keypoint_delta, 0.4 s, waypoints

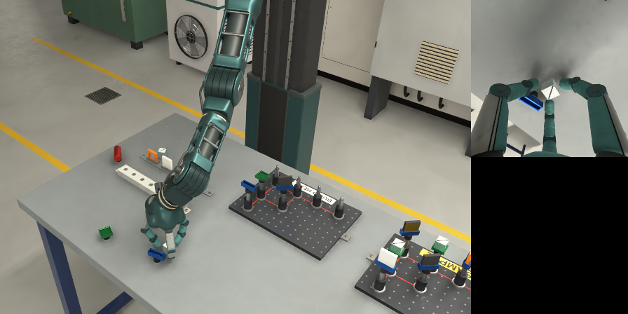R -152 895 846, 0 100 0, 97 0 -24, 40, tips 0 -29 152, 25 14 152, -25 14 152. Base. Camera 1768, 1 59 81, 100 -2 0

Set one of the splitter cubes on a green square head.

R500500500509500497492500502t500505500i496498500m504498500 B500500500
